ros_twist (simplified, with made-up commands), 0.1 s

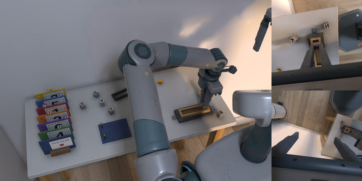R 441 -450 312, 0 0 -100, 0 100 0, 128. L 445 -183 68, 0 0 -100, -99 17 0, 19. Base. Camera -157 427 1083, 60 -27 -76, -43 -90 -1

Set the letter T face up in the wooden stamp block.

right_twist: {linear: {x: 0.000, y: 0.000, z: 0.000}, angular: {x: 0.00, y: 0.00, z: 0.00}}
right_gripper: {position: 0.128}
left_twist: {linear: {x: 0.008, y: -0.006, z: -0.020}, angular: {x: 0.00, y: 0.00, z: 0.00}}
left_gripper: {position: 0.001}
cmd_vel: {linear: {x: 0.000, y: 0.000}, angular: {z: 0.00}}
